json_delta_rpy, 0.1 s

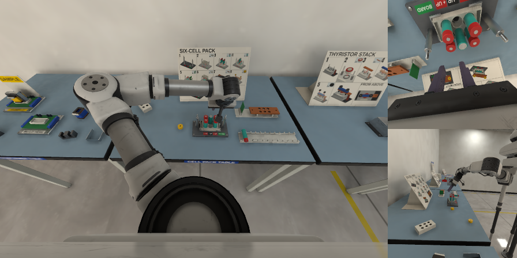R 723 -118 944, 50 -1 -87, 2 100 0, 32. Base. Head 0 53. Camera 244 0 1409, 60 0 -80, 0 -100 0

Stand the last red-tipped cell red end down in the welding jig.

{"arm": {"position": {"x": 5.1, "y": -12.3, "z": 0.6}, "rotation": {"roll": 0.0, "pitch": 5.6, "yaw": 0.1}}}
